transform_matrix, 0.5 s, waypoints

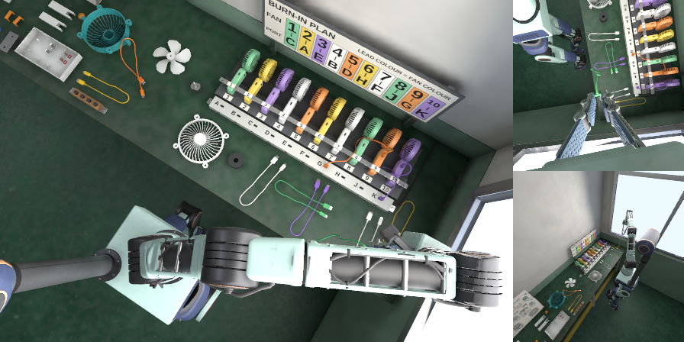R 311 -424 443, -2 22 -98, 100 9 0, 15. Base. Camera 201 -206 1232, 16 12 -98, 52 -85 -1
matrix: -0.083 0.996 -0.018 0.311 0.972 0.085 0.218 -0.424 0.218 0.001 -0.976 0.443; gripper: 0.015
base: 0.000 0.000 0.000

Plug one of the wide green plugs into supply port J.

matrix: -0.083 0.996 -0.018 0.312 0.973 0.085 0.215 -0.423 0.216 0.000 -0.976 0.444; gripper: 0.000
base: 0.000 0.001 0.000
